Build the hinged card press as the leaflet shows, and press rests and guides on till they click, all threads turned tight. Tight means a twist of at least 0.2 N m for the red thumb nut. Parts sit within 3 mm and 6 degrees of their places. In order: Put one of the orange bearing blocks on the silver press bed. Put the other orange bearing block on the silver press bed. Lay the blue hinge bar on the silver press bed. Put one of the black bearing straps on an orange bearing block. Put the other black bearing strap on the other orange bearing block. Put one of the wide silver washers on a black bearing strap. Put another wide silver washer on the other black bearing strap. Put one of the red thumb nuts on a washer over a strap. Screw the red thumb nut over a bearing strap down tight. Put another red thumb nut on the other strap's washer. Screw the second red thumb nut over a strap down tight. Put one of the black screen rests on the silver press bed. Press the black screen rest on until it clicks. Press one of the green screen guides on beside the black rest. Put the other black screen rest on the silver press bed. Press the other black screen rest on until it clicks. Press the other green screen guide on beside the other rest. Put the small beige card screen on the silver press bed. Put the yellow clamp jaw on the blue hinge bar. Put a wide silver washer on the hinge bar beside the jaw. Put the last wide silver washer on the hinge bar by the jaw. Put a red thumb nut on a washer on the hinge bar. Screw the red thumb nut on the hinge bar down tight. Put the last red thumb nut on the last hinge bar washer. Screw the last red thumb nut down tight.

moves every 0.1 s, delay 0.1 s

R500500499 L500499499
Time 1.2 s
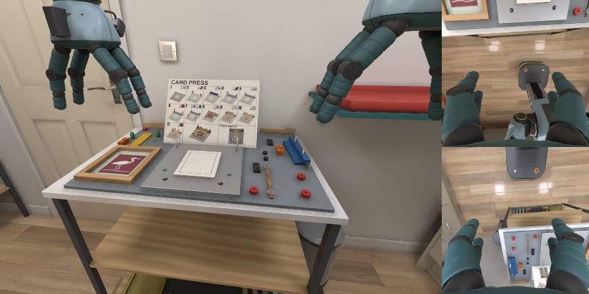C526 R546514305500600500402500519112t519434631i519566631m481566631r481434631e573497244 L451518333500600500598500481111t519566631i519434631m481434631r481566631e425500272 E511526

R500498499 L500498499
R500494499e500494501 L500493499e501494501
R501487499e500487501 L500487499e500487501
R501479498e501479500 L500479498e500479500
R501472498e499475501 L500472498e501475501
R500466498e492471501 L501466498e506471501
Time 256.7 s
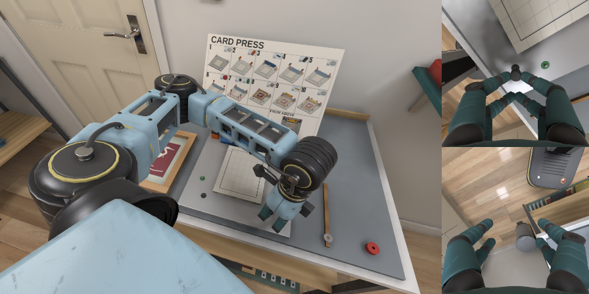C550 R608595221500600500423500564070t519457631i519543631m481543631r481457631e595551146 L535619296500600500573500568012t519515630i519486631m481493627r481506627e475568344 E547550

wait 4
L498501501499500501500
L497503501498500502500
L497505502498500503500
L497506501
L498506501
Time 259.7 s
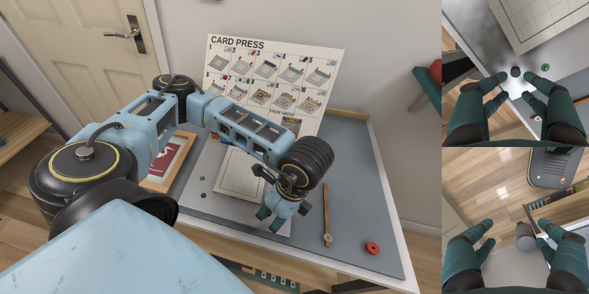C550 R608595221500600500423500564070t519457631i519543631m481543631r481457631e595551146 L534620297500600500573500568024t519520631i519480631m481481630r481519631e474568344 E547550

Lt500494499i500504500m500504500r500495500
Lt500494500i500504500m500505500r500495500
Lt500495500i500504500m500505500r500495500
Lt500496500i500504500m500504500r500495500
Lt500495500i500504500m500505500r500495500
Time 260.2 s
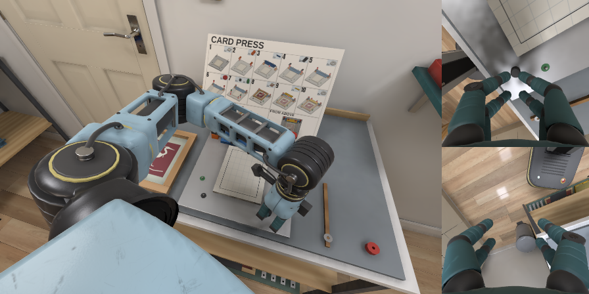C550 R608595221500600500423500564070t519457631i519543631m481543631r481457631e595551146 L534620297500600500573500568009t519511631i519485631m481486631r481513631e474568344 E547550

Lt500495500i500504500m500505500r500495500
Lt500495500i500504500m500505500r500495500
Li500504500m500505500r500495500
Li500504500m500504500
Li500505500
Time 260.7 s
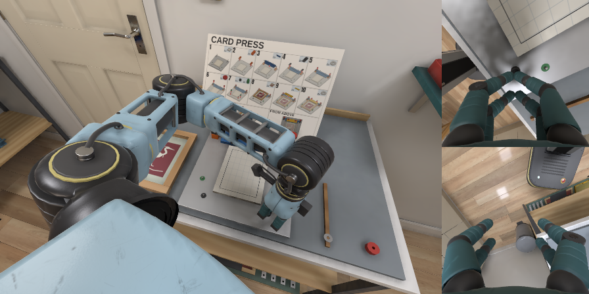C550 R608595221500600500423500564070t519457631i519543631m481543631r481457631e595551146 L534620297500600500573500568000t519505631i519491631m481493632r481507632e474568344 E547550

Lt500495498i500506498m500507497r500492497
Lt500496498m500506497r500493497
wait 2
L499503500
L499506500
L499509500
L499510500
L498513500t500495498i500508496m500509496r500491495
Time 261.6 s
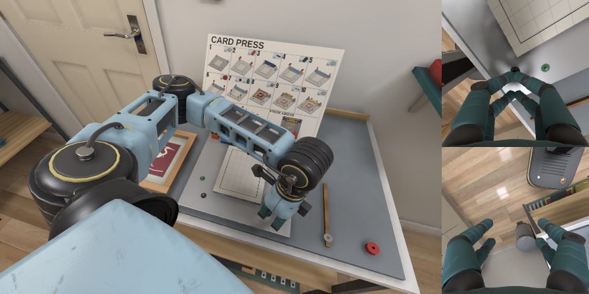C550 R608595221500600500423500564070t519457631i519543631m481543631r481457631e595551146 L534620297500600500573500568000t519504630i519492631m481493631r481506632e474568344 E547550

L498515500
Lt500494499i500509496r500491496
L498514499t500495499
hold
hold
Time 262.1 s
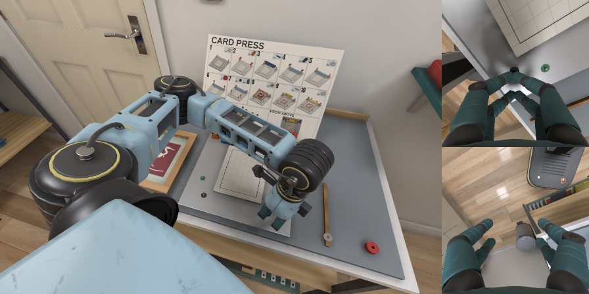C550 R608595221500600500423500564070t519457631i519543631m481543631r481457631e596551147 L535621298500600502573499568000t519503629i519490631m481493631r481505631e475569344 E547550

L496498502498499500500i500510497
L493483506498496500500t500502501i500504499m500503498r500498498
L484475518499488499500t500513502i500493500m500491500r500510500
L474472531500479499500t500520501i500485500m500483500r500518500
L464480542502471500500t500518500i500485500m500483500r500518500
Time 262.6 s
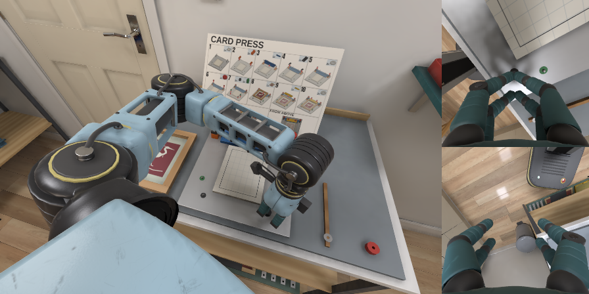C550 R608595221500600500423500564070t519457631i519543631m481543631r481457631e595551146 L533618299499600501570500571000t519507631i519490631m481492631r481507631e471567344 E547550

L458489550502467500500
L456495554503464500500i500495500
L455498556503463500500
L454499556504462501500
L454499556504462501500
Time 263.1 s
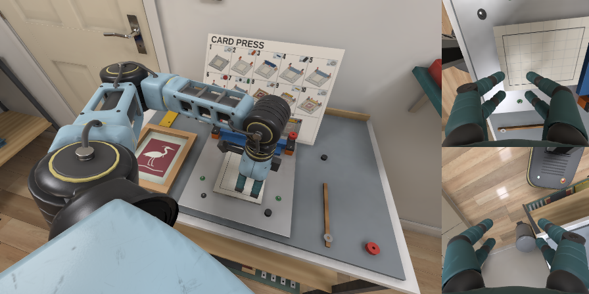C550 R608595221500600500423500564070t519457631i519543631m481543631r481457631e595551146 L518613318499600503534497594032t519525631i519476631m481475631r481525631e447561344 E547550

L453499555504462500500
L454499555504462500500
L454499555505462499500
L454500556505462499500
L454500556505462499500
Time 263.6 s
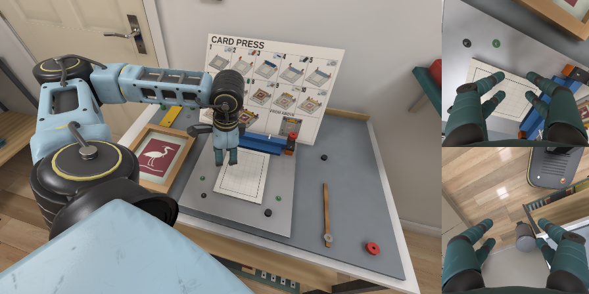C550 R608595221500600500423500564070t519457631i519543631m481543631r481457631e596551146 L499612342497600507478493597033t519525631i519475631m481475631r481525631e423553333 E547550

L454500556505463498500
L454499556505463498500
L454499555505463498500e483494485
L455499555506463497500
L455499555506463497500
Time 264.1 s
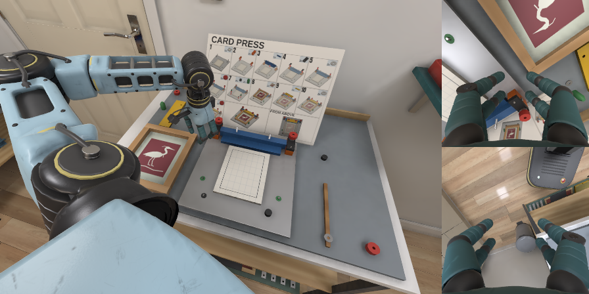C550 R608595221500600500423500564070t519457631i519543631m481543631r481457631e596551146 L481612365495599511433489573033t519525631i519475631m481475631r481525631e414549326 E547550

L455499555506463497500
L454499555506462497500
L455500555506462496500
L455500555506463496500
L455500555506463496500
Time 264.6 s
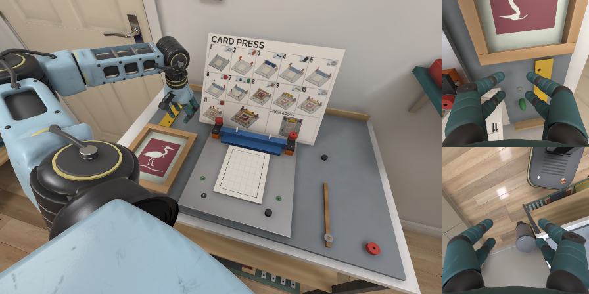C550 R608595221500600500423500564070t519457631i519543631m481543631r481457631e596551146 L465612385494599514407489534033t519525631i519475631m481475631r481525631e413548325 E547550

L455499555507463495500
L456500554507463495500
L457501553507464495500
L462504547506468496500
L469507538505474497500
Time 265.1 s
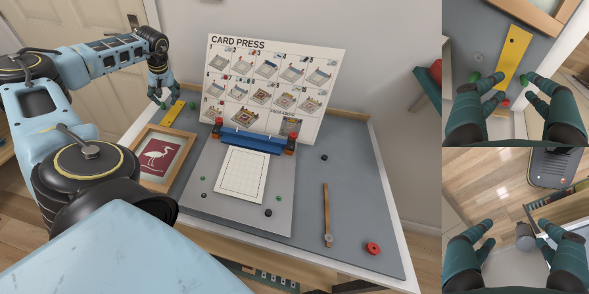C550 R608595221500600500423500564070t519457631i519543631m481543631r481457631e596551146 L447612407492598518401495484033t519525631i519475631m481475631r481525631e417550329 E547550

L480510525504483498500
L490511513
L497510505502496500500
L500508501
L500505500
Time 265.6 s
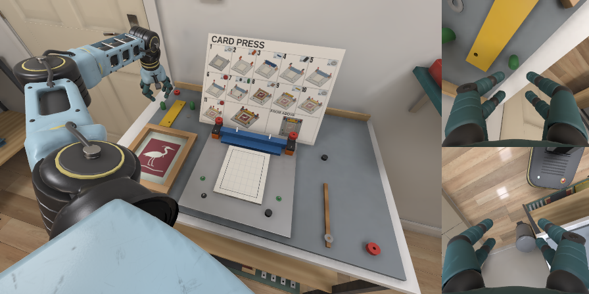C550 R608595221500600500423500564070t519457631i519543631m481543631r481457631e596551146 L439616417491598520408499461033t519525631i519475631m481475631r481525631e422553333 E547550

L500504499
hold
hold
hold
hold
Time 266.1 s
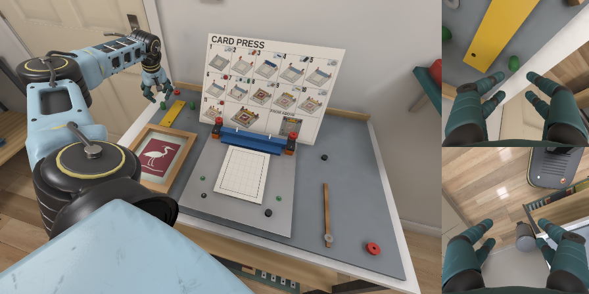C550 R608595221500600500423500564070t519457631i519543631m481543631r481457631e596551146 L439618417490597520408499460033t519525631i519475631m481475631r481525631e423553333 E547550

hold
hold
L501499498
hold
L501499498
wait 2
L502506496501500500500
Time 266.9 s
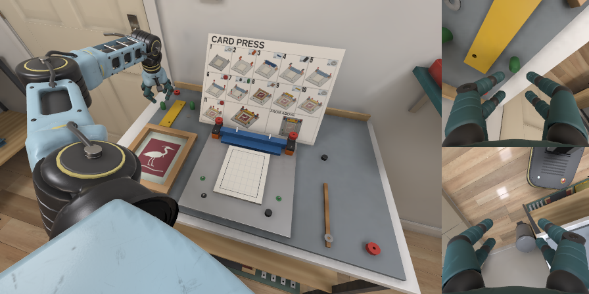C550 R608595221500600500423500564070t519457631i519543631m481543631r481457631e596551146 L439618417490597520408499460033t519525631i519475631m481475631r481525631e423553333 E547550

L504513493502500500500
L504517493
L503516495
hold
hold
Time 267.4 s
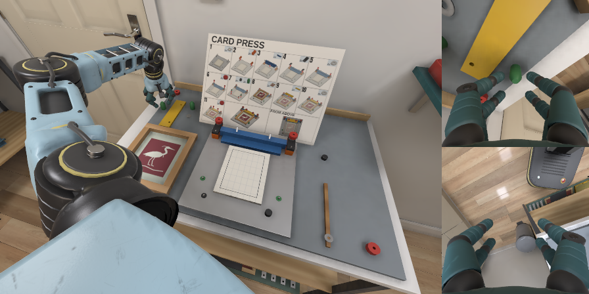C550 R608595221500600500423500564070t519457631i519543631m481543631r481457631e596551146 L440623415490597522408500460033t519525631i519475631m481475631r481525631e422553332 E547550

L500501499
L500500499
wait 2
Lt500488500i500511500m500511500r500488500
hold
Lt500492500i500508500m500508500r500492500
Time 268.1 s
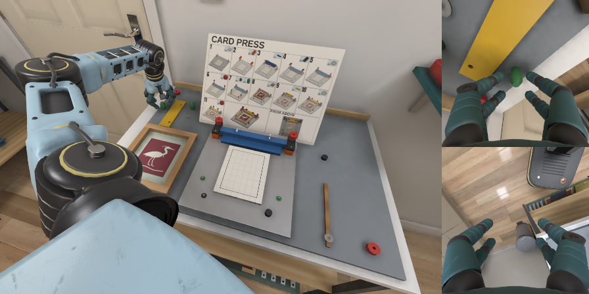C550 R608595221500600500423500564070t519457631i519543631m481543631r481457631e596551146 L440624415490597522408500460029t519522631i519477631m481477631r481523631e422553332 E547550

Lt500495498i500509497m500509497r500491497
Lt500488494i500520491m500518492r500482491
Lt500481490i500530484m500527485r500473485
L500497499i500530484r500478487
L500492498t500481491i500531483m500519489r500481489
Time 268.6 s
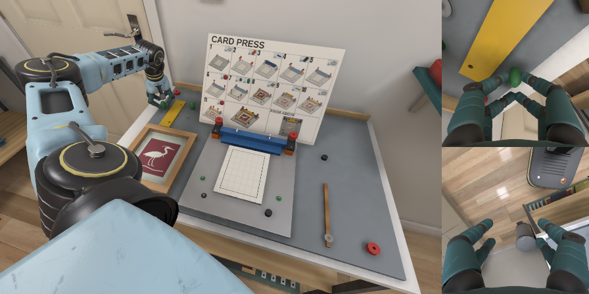C550 R608595221500600500423500564070t519457631i519543631m481543631r481457631e596551146 L440624415490597522408500460013t519513630i519484631m481495627r481505627e422553332 E547550

L503485494500502500500
L508478487499505500500
L517476475498510500500
L526479462497515500500
L534485450497520500500e478489480
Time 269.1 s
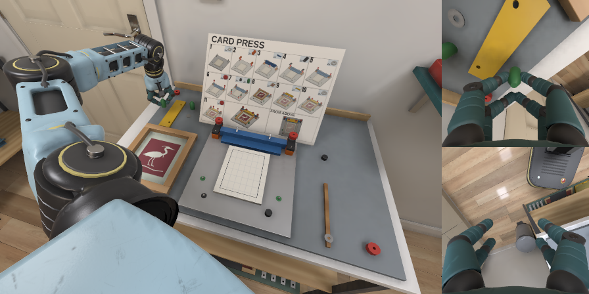C550 R608595221500600500423500564070t519457631i519543631m481543631r481457631e596551146 L443618412491597522407500464013t519513630i519484631m481495627r481505627e419551330 E547550

L539491443496523501500e480493481
L541495441496524500500e483495482
L544497441496525500500
L545498442496525499500
L546498443496525499500
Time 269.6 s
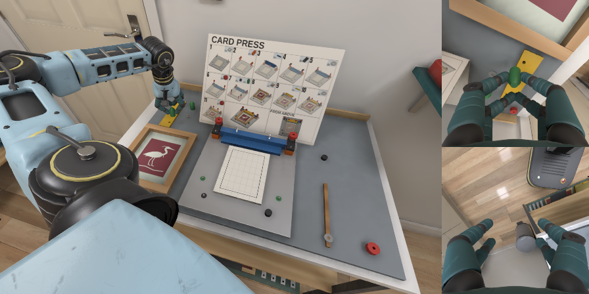C550 R608595221500600500423500564070t519457631i519543631m481543631r481457631e596551146 L457615392496598520400498493013t519513630i519484631m481495627r481505627e412548323 E547550

L548498445496525499500
L549498446497525499500
L551498448497525499500
L553498449498525499500
L554497451498525499500
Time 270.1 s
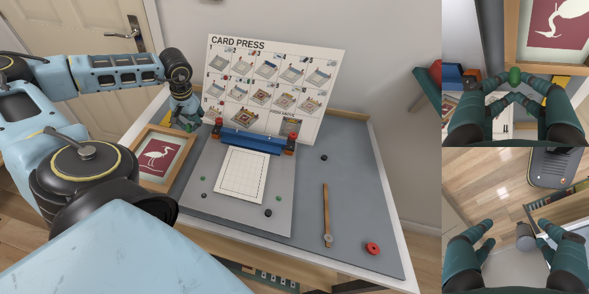C550 R608595221500600500423500564070t519457631i519543631m481543631r481457631e596551146 L476614371503599517404498526013t519513630i519484631m481495627r481505627e411547322 E547550

L555497451498525499500
L555497452499525498500
L555498452499525498500
L554498452500525498500
L554498452500525498500
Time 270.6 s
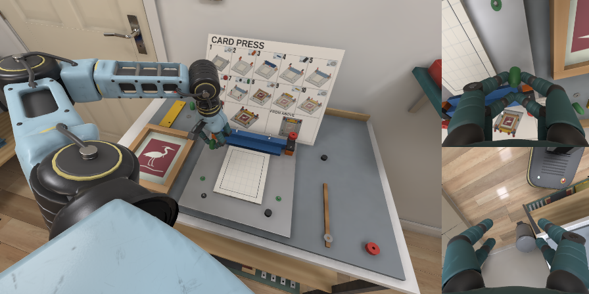C550 R608595221500600500423500564070t519457631i519543631m481543631r481457631e596551146 L500613351510599513420500560013t519513630i519484631m481495627r481505627e421552332 E547550

L554497452500525497500
L554497453500525497500t500482492i500532482e547515526
L554497453501525497500e552514524
L553497453502524497500
L553497453502524497500
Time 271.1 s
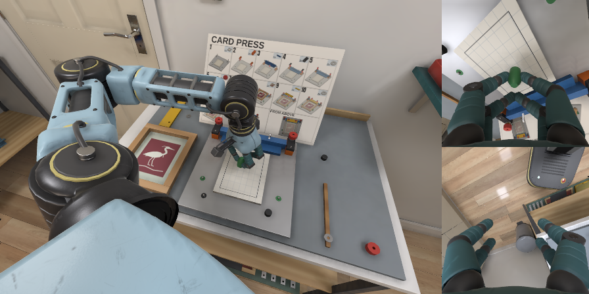C550 R608595221500600500423500564070t519457631i519543631m481543631r481457631e596551146 L520612334516598510441501581012t519514630i519485631m481495627r481505627e436557340 E547550

L553498453502524497500
L549500456502523497500
L543503462502520497500
L532507471501515497500
L519510482
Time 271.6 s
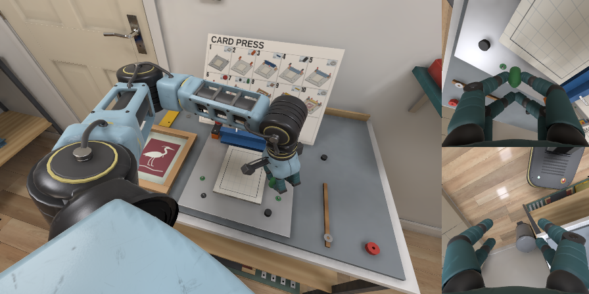C550 R608595221500600500423500564070t519457631i519543631m481543631r481457631e595551146 L540612317521598507470500595012t519514630i519485631m481495627r481505627e459563345 E547550

L508511492
L502509497
L500507499
L499505500
hold
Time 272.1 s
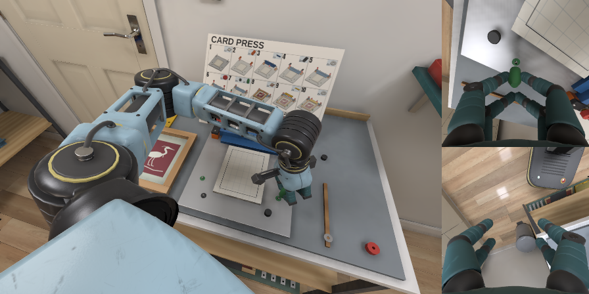C550 R608595221500600500423500564070t519457631i519543631m481543631r481457631e595551146 L545616312523597505477500597012t519514630i519485631m481495627r481505627e465565345 E547550

hold
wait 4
L498500500
hold
hold
hold
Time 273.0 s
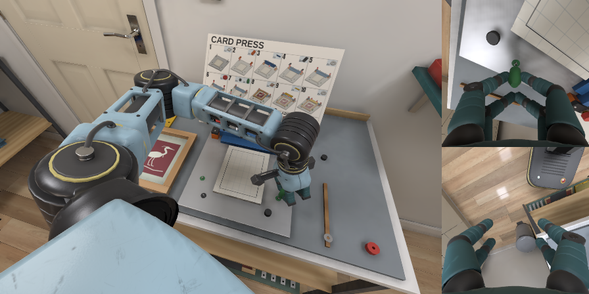C550 R608595221500600500423500564070t519457631i519543631m481543631r481457631e595551146 L545617312523597505477500597012t519514630i519485631m481495627r481505627e465566345 E547550

L499500500
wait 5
L497500500499500498500
L495501500498500497500
L494502500497501497500
L494503500
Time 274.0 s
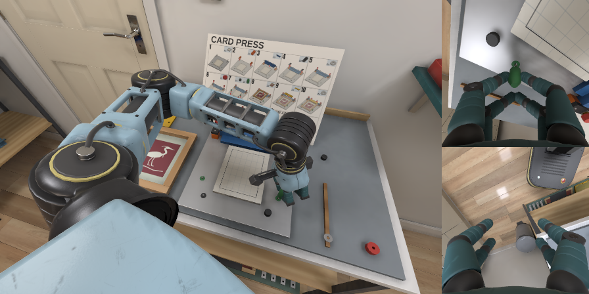C550 R608595221500600500423500564070t519457631i519543631m481543631r481457631e595551146 L544617312525597504477502597012t519514630i519485631m481495627r481505627e463566345 E547550

L496505500
L497506500499500499500
L498508500
L499508499
hold
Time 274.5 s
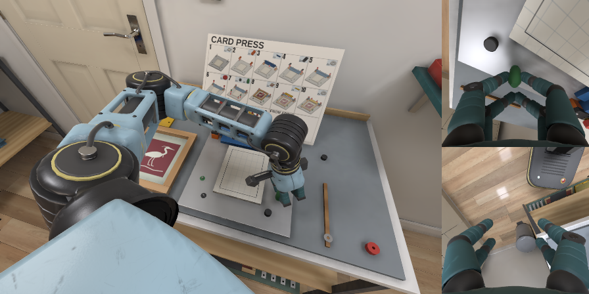C550 R608595221500600500423500564070t519457631i519543631m481543631r481457631e595551146 L543619312526596502478504597012t519514630i519485631m481495627r481505627e460567345 E547550

hold
hold
L499500500
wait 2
L499503500t500473485i500543466m500531476r500469476
L499505500t500466477i500549452m500538463r500462463
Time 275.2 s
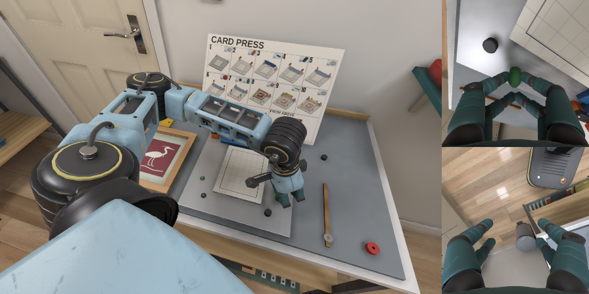C550 R608595221500600500423500564070t519457631i519543631m481543631r481457631e595551146 L543620312527596502478504597012t519514630i519485630m481495627r481505627e460567345 E547550

L499508500t500465476i500550450m500539461r500462461
L499510500r500462461
L499512500
L499513500
L499513500t500464474i500549453
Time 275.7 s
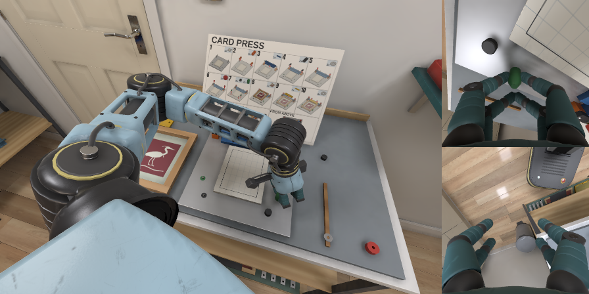C550 R608595221500600500423500564070t519457631i519543631m481543631r481457631e596551147 L544621313527596502478504597011t519513629i519485630m481495627r481504627e460568345 E547550

hold
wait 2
L498502500t500480490i500531482m500524484r500477484
L498491501t500500501i500501500m500499500r500499500
L504483505500501499500t500502500i500498500m500498500r500502500e503490502
L512477511501503499500t500504500i500497500m500496500r500504500
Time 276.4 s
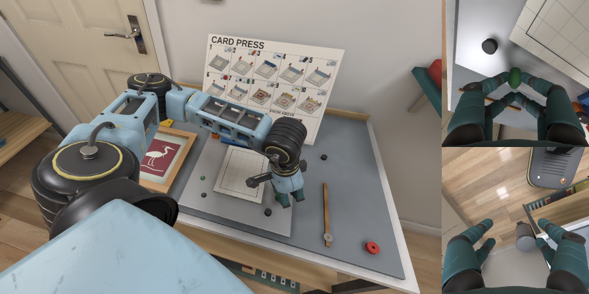C550 R608595221500600500423500564070t519457631i519543631m481543631r481457631e595551146 L543620313526597502478504597015t518514630i519483631m481493628r481505627e460567345 E547550

L527478522501506500500t500507500i500495499m500491501r500511501
L540484532502509500500t500506501i500496499m500488502r500513502
L551491540501511500500t500505501i500497500m500489503r500512503
L555496543502512500500t500503501m500492502r500508502
L556498545502513500500i500500501m500495502r500505502
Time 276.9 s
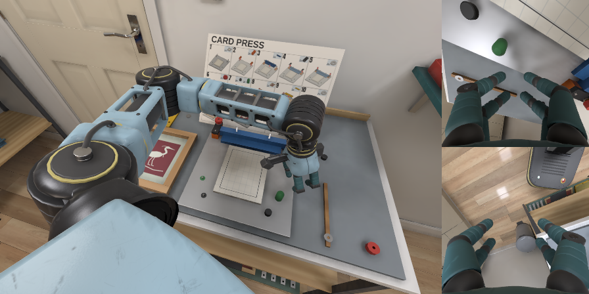C550 R608595221500600500423500564070t519457631i519543631m481543631r481457631e595551146 L554614321525597501486503599028t518521630i519477630m481482629r481518629e468564345 E547550

L556499545502513500500r500503501
L557499545502513500500m500498501r500502501
L556501543502512499500
L550505538502511499500m500499500
L540509532502509499500r500501500
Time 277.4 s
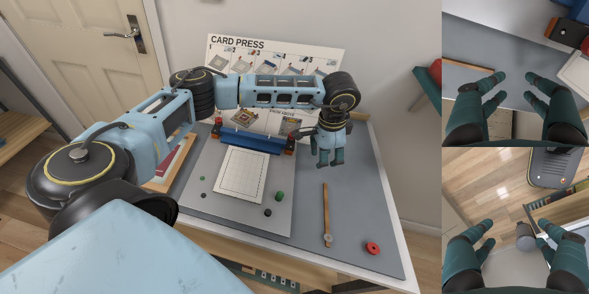C550 R608595221500600500423500564070t519457631i519543631m481543631r481457631e595551146 L577614339524597497503502600030t518523631i519477631m481477631r481523631e487564341 E547550

L526512521502506499500
L514514512
L505512505
L501509502
L499506501
